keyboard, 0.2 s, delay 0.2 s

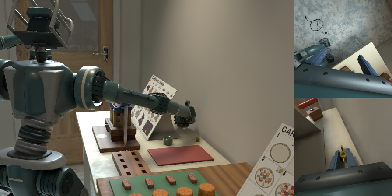R 215 641 1857, -11 57 81, 99 -2 15, 20. L -582 351 1854, 0 100 0, 60 0 80, 98. Base. Camera 658, 1 26 97, 100 -3 0

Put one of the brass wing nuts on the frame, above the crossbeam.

R> d2 r22 s8 x8
